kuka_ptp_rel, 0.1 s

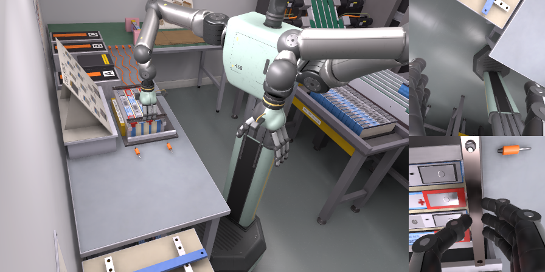R joints 82 91 -111 130 -65 -18 58, 294 -407 153, 2 3 -100, 41 91 3, 11, tips 0 -15 144, 23 14 146, 0 14 147, -23 13 147. L joints 151 44 -131 125 -72 36 -109, 422 245 467, 0 0 -100, 0 -100 0, 126, tips 0 76 145, 23 -74 147, 0 -74 147, -23 -74 147. Torso joints 926. Base. Camera 1107 531 1039, -64 -46 -62, -66 75 12

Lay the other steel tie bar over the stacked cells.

R: PTP_REL {A1 -0.35, A2 -0.87, A3 -0.24, A4 0.08, A5 -0.25, A6 -1.27, A7 0.65}
R: GRIP(0.0)
L: PTP_REL {A1 0.04, A2 0.03, A3 0.02, A4 0.07, A5 -0.01, A6 0.01, A7 0.05}
